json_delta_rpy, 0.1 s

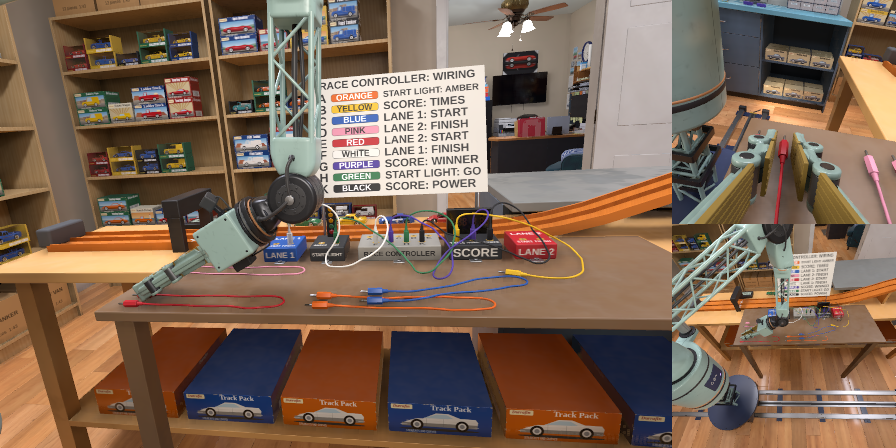R 230 327 27, -88 -4 -47, -5 100 0, 20. Base. Camera 708 -307 303, -17 95 -25, 99 16 -7

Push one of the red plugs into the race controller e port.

{"arm": {"grip": 0.00}}
